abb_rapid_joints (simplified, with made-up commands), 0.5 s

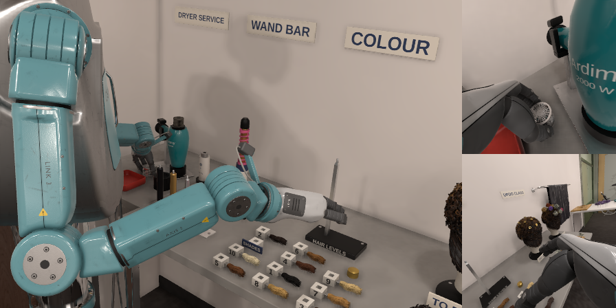R joints -5 21 9 119 36 -48 54, 478 -265 1037, 48 69 -55, 83 -55 3, 96, tips 15 -12 123, 21 106 124, 4 106 125. L joints -11 12 23 86 -26 -65 113, 270 557 779, 33 15 -93, 43 -90 0, 39, tips 15 -19 124, 21 -72 125, 3 -72 125. Torso joints 429. Base. Camera 98 -969 1447, 28 89 -36, 96 -28 5
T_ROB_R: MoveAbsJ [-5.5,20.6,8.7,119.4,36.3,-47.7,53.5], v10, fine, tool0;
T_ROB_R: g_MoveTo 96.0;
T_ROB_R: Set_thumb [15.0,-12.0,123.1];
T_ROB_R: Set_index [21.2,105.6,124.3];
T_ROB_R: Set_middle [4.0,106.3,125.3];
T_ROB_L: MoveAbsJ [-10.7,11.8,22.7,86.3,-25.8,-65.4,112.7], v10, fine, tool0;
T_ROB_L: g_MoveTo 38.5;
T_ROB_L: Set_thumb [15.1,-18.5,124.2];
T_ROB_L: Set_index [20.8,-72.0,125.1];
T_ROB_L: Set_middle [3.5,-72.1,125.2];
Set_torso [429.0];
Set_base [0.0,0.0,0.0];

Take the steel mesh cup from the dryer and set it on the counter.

T_ROB_L: MoveAbsJ [-10.9,11.8,22.8,86.8,-25.6,-65.6,112.5], v10, fine, tool0;
T_ROB_L: g_MoveTo 41.2;
T_ROB_L: Set_thumb [14.8,-16.7,124.3];
T_ROB_L: Set_index [20.9,-73.8,125.3];
T_ROB_L: Set_middle [3.4,-73.7,125.2];
Set_base [-0.1,0.0,0.0];
